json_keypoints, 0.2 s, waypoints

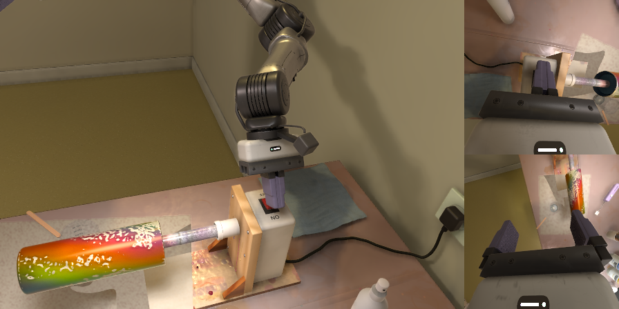R 496 -145 469, 13 55 -82, 99 -7 10, 94. L 716 230 214, 59 -1 -81, -1 -100 0, 0. Camera 1103 3 674, -72 27 -64, 30 95 6
{"right": {"points": [480.8, -211.8, 568.0, 439.4, -141.0, 463.4, 552.5, -149.4, 475.1]}, "left": {"points": [645.3, 231.0, 310.5, 715.9, 220.1, 213.6, 716.1, 240.1, 213.5]}}

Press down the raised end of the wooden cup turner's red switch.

{"right": {"points": [480.9, -211.8, 568.0, 439.5, -141.0, 463.5, 552.6, -149.4, 475.2]}, "left": {"points": [645.2, 231.1, 305.4, 715.9, 220.1, 208.6, 716.0, 240.2, 208.5]}}
